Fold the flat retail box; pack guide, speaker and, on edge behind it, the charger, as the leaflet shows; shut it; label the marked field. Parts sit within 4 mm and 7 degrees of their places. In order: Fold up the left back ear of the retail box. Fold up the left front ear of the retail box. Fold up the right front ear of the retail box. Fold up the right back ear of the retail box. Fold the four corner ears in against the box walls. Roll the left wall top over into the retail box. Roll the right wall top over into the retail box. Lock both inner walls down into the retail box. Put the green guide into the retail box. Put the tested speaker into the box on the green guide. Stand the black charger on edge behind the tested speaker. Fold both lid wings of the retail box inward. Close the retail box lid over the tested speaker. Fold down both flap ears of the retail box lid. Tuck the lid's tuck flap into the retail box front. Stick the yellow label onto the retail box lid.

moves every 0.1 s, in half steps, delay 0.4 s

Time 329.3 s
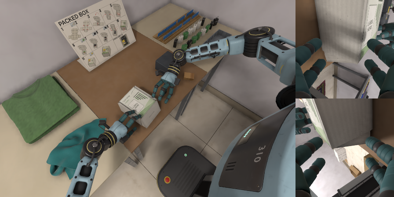C560 R512645334454550427542585531059t519462631i519537631m481541631r481461631e607588360 L479645301552553567532415542062t518539631i519460631m481462631r481540631e459588193

R480500524509500506500t500505500i500495500m500495500r500505500 L485500513t500495500i500505500m500505500r500495500
R482500518t500505500i500495500m500495500r500505500 L489502514t500495500i500505500m500505500r500495500
R481500512504500501500t500505500i500495500m500495500r500505500 L489502514t500495500i500505500m500505500r500495500
R481502510t500505500i500495500m500495500r500505500 L489502512500500502500t500495500i500505500m500505500r500495500
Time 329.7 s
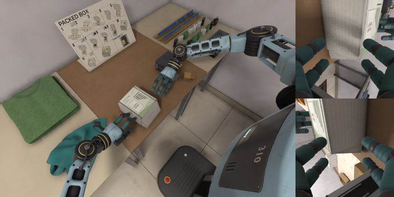C560 R509644341449553432535585540047t519468631i519531631m481536631r481466631e607588361 L474644300552554566533416542051t518533631i519466631m481467631r481534631e459588193

R481502510504500499500t500505500i500495500m500495500r500505500 L489500512t500495500i500505500m500505500r500495500
R482502508t500505500i500495500m500495500r500505500 L489500514498500502500t500495500i500505500m500505500r500495500
R482502508t500505500i500495500m500495500r500505500 L487502513t500495500i500505500m500506500r500495500
R482502508t500505500i500495500m500495500r500505500 L489502514t500495500i500505500m500506500r500495500
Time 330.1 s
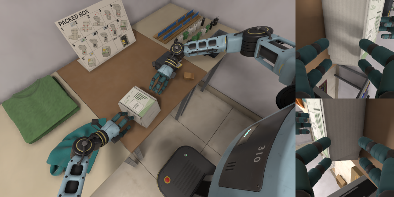C560 R506644344449554433534584543035t519474631i519526631m481530631r481471631e603588361 L472645303552555566534416543039t518527631i519471631m481473631r481529631e458588196

R482502508502500498500t500505500i500495500m500495500r500505500 L489502512t500495500i500505500m500505500r500495500
R482500508t500505500i500495500m500495500r500505500 L489502512500500502500t500495500i500505500m500506500r500495500
R482502508t500505500i500495500m500495500r500505500 L491502512t500495500i500505500m500505500r500495500
R482502508t500505500i500495500m500495500r500505500 L489502512498498502500t500495500i500505500m500506500r500495500
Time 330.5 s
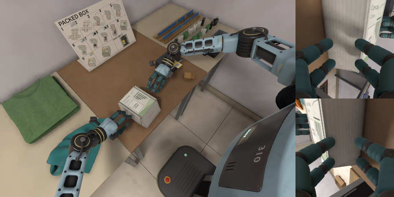C560 R502645346449555434534583544023t519480631i519520631m481525631r481477631e599589360 L469645305552556565534417544028t518520631i519477631m481479631r481523631e458589199

R482502508t500505500i500495500m500495500r500505500 L489500514498498502500t500495500i500505500m500506500r500495500
R482502508502500498500t500505500i500495500m500495500r500505500 L489502514t500495500i500505500m500506500r500495500
R482502508t500505500i500495500m500495500r500505500 L489500512500500502500t500495500i500505500m500506500r500495500
Rt500505500i500495500m500495500r500505500 L494500507t500495500i500505500m500506500r500495500
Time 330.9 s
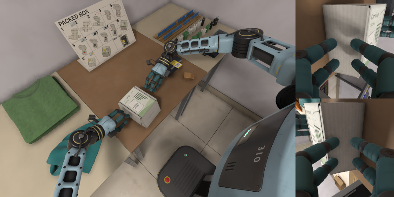C560 R499646348450556434535583544012t519486631i519514631m481519631r481483631e595589360 L467646308552556565535417544016t518514631i519482631m481485631r481518631e458589202

Rt500505500i500495500m500495500r500505500 Lt500495500i500505500m500506500r500495500
Ri500495500m500495500r500505500 Lt500496500i500505500r500495500
R502498498m500495500r500505500 Li500505500r500495500
Rm500495500r500505500 Li500505500r500495500
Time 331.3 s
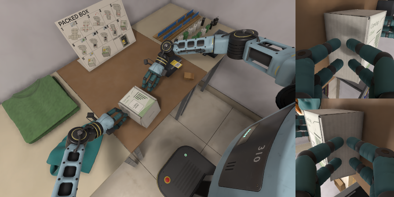C560 R495646350450557435535582545000t519493631i519509631m481513631r481488631e591590359 L465646310551557564535418545004t518508631i519488631m481492631r481512631e458590205

R500498498m500499500r500501500 L502500500t500493497i500510496m500511495r500490496
R494500490t500505498i500492497m500495498r500505498 L508500510t500495498i500506497m500507497r500494497
R490500481500502500500e490494500 L514502518t500496498i500504497m500506497r500495497
R487500477t500505498 L519500523i500505498
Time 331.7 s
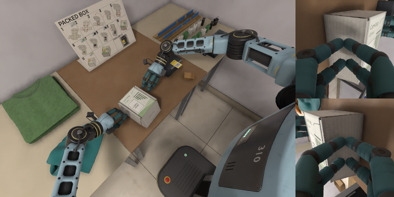C560 R495646350450557435535582545000t519494632i519507632m481508631r481493631e591590359 L465646310551557564535418545000t518505631i519492632m481495632r481508632e458590205

R485500476r500504498 L521500523m500506497
R485500476 L519498523i500506498
R485500476 L520498521i500505498m500505498
R483500474t500507497i500486493m500489495r500508496 L519500523t500493497i500512494m500513494r500491496
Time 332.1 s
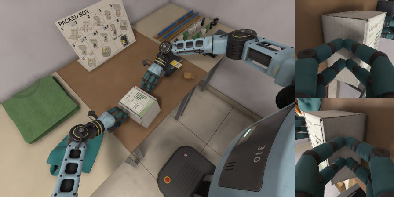C560 R493646347450557435535582545000t519494632i519506632m481507631r481494631e590589359 L467646313551557564535418545000t518504631i519492631m481495631r481508631e458590207

R482502471t500514492i500472483m500475485r500519488 L523502526500502500500t500486493i500526485m500527484r500480489
R482504471500498500500t500520487i500460471m500464474r500528479 Lt500481487i500538473m500538471r500472480
Ri500459470m500463473r500526481 Lt500484490i500537475m500539472r500476484
Rt500514491i500462474m500466477r500521486 Lt500488493i500532480m500534478r500481489
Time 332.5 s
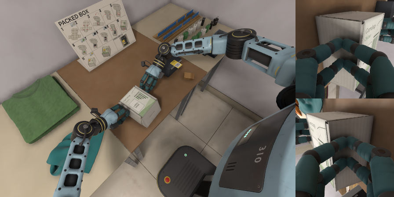C560 R492646345449558436536582545000t519499629i519509633m481509632r481499628e589589359 L469646315550557564535418545000t518500629i519490632m481492633r481502628e458590209

Rt500511495i500467480m500471483r500516491 Lt500492496i500527485m500529483r500487493
Rt500507497i500473485m500477487r500511495 Lt500496499i500521490m500523489r500492497
Rt500503500i500479490m500483492r500505499 L518506518t500500501i500515494m500517493r500498500
R485508474t500499502i500485494m500489495r500499502 L520508521t500501502i500513495m500515494r500500502
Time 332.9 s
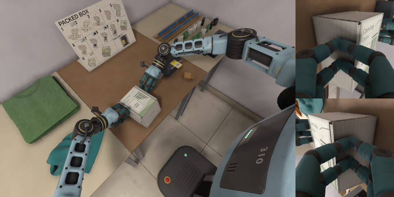C560 R491645345449558437536581546000t519503627i519510633m481510632r481502626e588588359 L469645316551558564536419546000t518497627i519489632m481492633r481499626e458590210

R482510471 L523508526
R480510469r500498502 L526508528
R479512467 L528510531
R479512467 L528510531
R500502502500500500500 L500502502500500500500
Lr500502502
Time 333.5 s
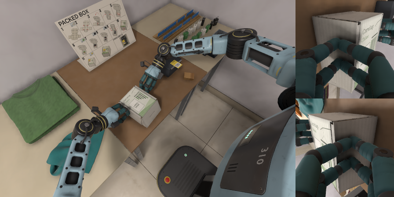C560 R491645344449558437536581546000t519504627i519513634m481513632r481504625e588588359 L469645316550558564536419546000t518496627i519487633m481490633r481498626e458590210

hold
Ri500483493m500487495r500501501 Lm500514493
Rt500501499i500482492m500486494r500502500 Li500514494m500515493r500498500
R503500497498498502500t500502499i500480491m500484493r500503499 L503500497t500499499i500515493m500516492r500497499
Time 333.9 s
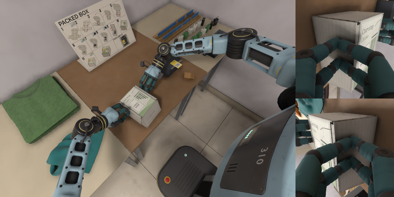C560 R491645345449559438537581546000t519502628i519512634m481512632r481502626e589588359 L468645316550559563536419546000t518498628i519488633m481491634r481500628e457590210

R510500508496494501500t500503498i500479490m500483492r500504498 L494500490503500497500t500498499i500516493m500517492r500496499
R524496510496494501500t500504498i500478489m500482491r500506497 L479500491502500498500t500497498i500518492m500519490r500494497
R544490498t500506498i500478489m500481491r500508497 L464500498498500502500t500494497i500520491m500521489r500491496
R557484482t500507497i500477488m500480490r500509496 L453498508493502505500t500493496i500520490m500522488r500490495
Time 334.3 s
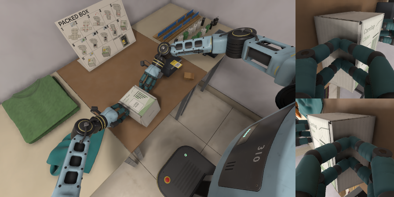C560 R491645346449559437537581546000t519501628i519511633m481511632r481501627e589588359 L468646316550559564536419546000t518499629i519488633m481491633r481500628e457590209

R565480476t500508496i500476487m500479489r500510495 L448498513492502506500t500492496i500521489m500523487r500489495
R571482469505500497500t500509495i500475486m500478488r500511494 L448504521487502511500t500491495i500522488m500525486r500488494
R579486458516502491500t500510494i500474485m500477487r500512493 L452512532477504519500t500490495i500523487m500526485r500487493
R576490452528504486500i500473484m500475486r500513493 L453518543468506526500i500524486m500527484r500486492
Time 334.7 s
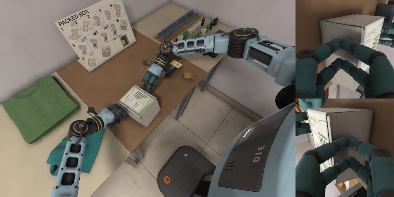C560 R497644345450557435535582545000t519499629i519509633m481510632r481501627e594588360 L463646316550559563536419547000t518501629i519490632m481491633r481500628e458590211

R562496450535508483500t500504498i500481490m500484492r500504498 L456522550465506529500t500495497i500516492m500518490r500495497
R545500455537508482500t500498501i500491496m500494497r500495502 L471520557465506529500t500501500i500506497m500509495r500504501
R532504456539508480500t500498501e501452506 L495518569470504526500t500502500m500508496
R528504459540508478500i500492496e488458506 L526512578479504520500i500505497r500503501
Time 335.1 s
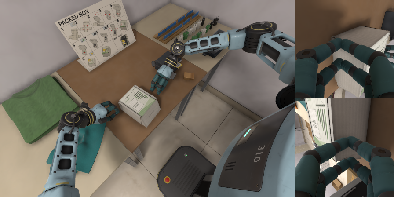C560 R510642339451565442539576552000t519500628i519509633m481510632r481502627e609582362 L454648321546570554545429554000t518500629i519491632m481492633r481500627e459588224

R526504459542508479500t500499500m500495498e476460507 L554506578m500506497
R526504457541510481500 L568504564
R524508456541510481500 L569504540
R519510451541510481500i500493497 L553502518500498502500
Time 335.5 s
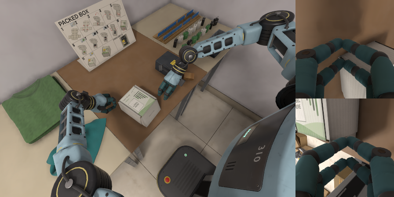C560 R516643332457582462550557565000t519497630i519509633m481509631r481496629e612574363 L451652332537585538556447564000t518503629i519491632m481493632r481506629e468585247

R510514445542510479500i500494497 L532502503
R493520433537508482500 L513500499
R468528425525506489500
R449532425513502495500
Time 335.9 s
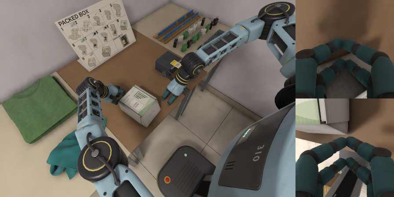C560 R521644326465592483559536572000t519496629i519508632m481508631r481495629e608570363 L461653341535586536557450565000t518503629i519491631m481494631r481507629e473585254

R438528437 Lr500498499
R444520459t500499500
R461514483i500494497 Lm500504498
R477510501
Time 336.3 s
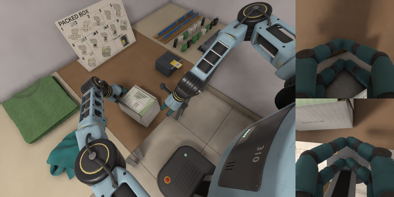C560 R517649314474597503565515575000t519496629i519508632m481508631r481495629e584571361 L463653341535586536557450565000t518503629i519491631m481494631r481507629e472585252

R488508510 Lt501500500
R490506510 Lt501500500
R490506508 Lt500500501
R488506506 Lt499500500
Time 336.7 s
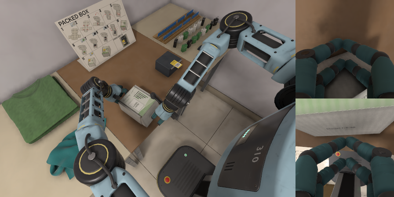C560 R509652309475597504565514575000t519495629i519508632m481508631r481495629e575574357 L463653341535586536557450565000t518503629i519491631m481494631r481507629e472585252

R488506508i500496498
R488506510
R488504510 Lt500499500
R488504508
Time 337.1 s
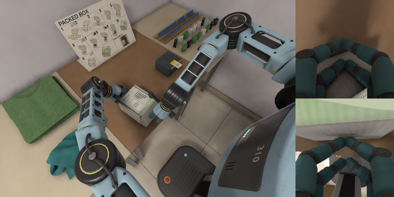C560 R507654311474597504565514575000t519495629i519507631m481508631r481495629e574574357 L463653341535586536557450565000t519504630i519491631m481494631r481507629e472585252

R490502508t500505498i500489495m500490496r500508497
R490502506t500514493i500476486m500477487r500521488
R492500506t500522487i500465474m500467476r500531478 Lr500498499
Rt500521487i500464474m500467476
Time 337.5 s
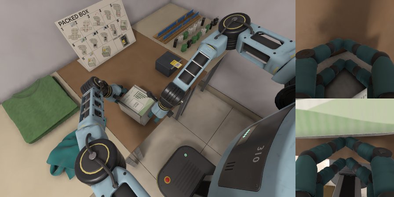C560 R505654312474597504565514575000t519495629i519507631m481508631r481495629e574575356 L463653341535586536557450565000t518504630i519491631m481494631r481507629e472585253

Rr500530478
Rt500520488i500464473
hold
hold
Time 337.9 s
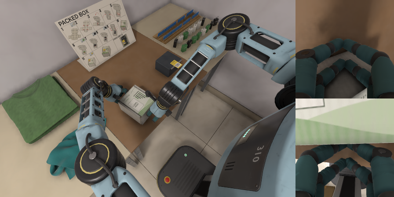C560 R504655313474597504565514575000t519498628i519507631m481507630r481497629e573575356 L463653341535586536557450565000t518504630i519491631m481494631r481507629e472585253

R495500503t500520488i500463473 L505498495
R495500505t500521488 L508498494
R493500505
R495500505 L510500494
L510500494
hold
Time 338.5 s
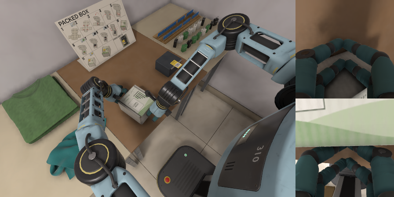C560 R503655313474597504565514575000t518498628i519507631m481507631r481497629e573575356 L463653341535586536557450565000t518504630i519491631m481494631r481507629e472585252

hold
hold
R505500497t500518489i500465476m500470479r500527481 L500502502
R517496489t500506496i500480488m500483490r500513492 L492496508
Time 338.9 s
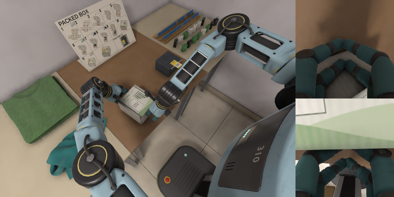C560 R503654313475597503565514575000t518499629i519508632m481507631r481497629e573575356 L464653341535586537556450565000t518504630i519491631m481494631r481507629e471585252

R528474484t500492501i500500497m500501498r500495500 L481464512
R534446485t500487502i500507499m500508500r500488502 L474426508
R531418491m500508501 L472392498
R527404500498500500500 L473380482502498502500
R526398510492498500500e547448517 L470390450502494502500e435436424
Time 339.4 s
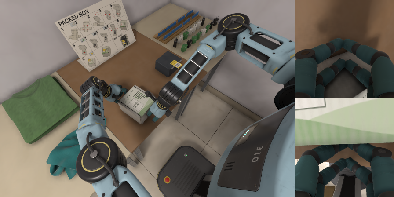C560 R504654312474597504565514575000t518497629i519508631m481507631r481496629e574575356 L462653342535586536557450565000t518504630i519491631m481494631r481507629e473585253

R528402523485496503500 L467410417503492505500
R533416534476494505500 L468436388505488505500
R536434541470492508500 L469456374505486505500
R537452545466490507500 L470468368505486505500
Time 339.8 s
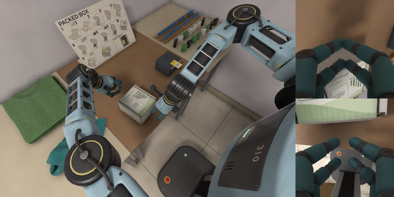C560 R510638312473596502564516575012t518486631i519514631m481515631r481486631e581567360 L456632341533587537557450566000t518504630i519491631m481494631r481507629e467575249

R536462549463490508500 L470470368505486507500
R536468551463490508500 L470472368505486507500
R534468551465490511500 L468472368505486507500
R534470549465490511500 L468472368505486507500
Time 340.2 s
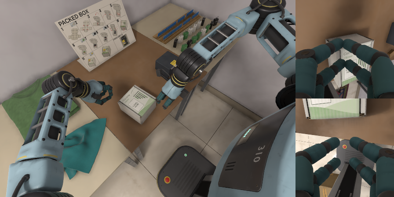C560 R515626317470595488561528574013t518485631i519515631m481515631r481485631e594563363 L451623323527587542554450568000t518504630i519491631m481494631r481507629e457568230

R531472546467490509500 L471474375505486505500
R522480532476494505500 L481482412503490503500
hold
hold
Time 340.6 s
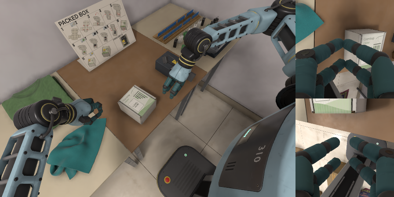C560 R522619327466587464553550569013t518485631i519515631m481515631r481485631e616567362 L444617298517586548550450571000t518504630i519491631m481494631r481507629e455566197

R502500500 L500500500498500500500m500503498
Lr500498499
hold
hold
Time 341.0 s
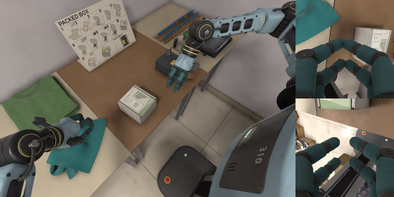C560 R525617331465582454550558564013t518485631i519515631m481515631r481485631e620568362 L441615287513585551547450572000t518504630i519491631m481494631r481507629e458566186

hold
B498499495
B494497481
B489494463
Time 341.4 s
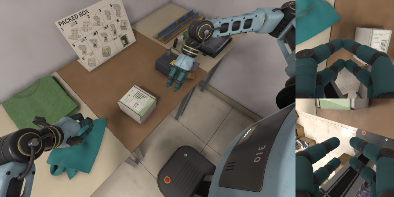C560 R525617330465582454550558565013t518485631i519515631m481515631r481485631e620568361 L441615287513585550547450573000t518504630i519491631m481494631r481507629e458566186

R508498500500500502500 Lm500504499 B486492452
L508496500 B485492451
B488494460
B494497478
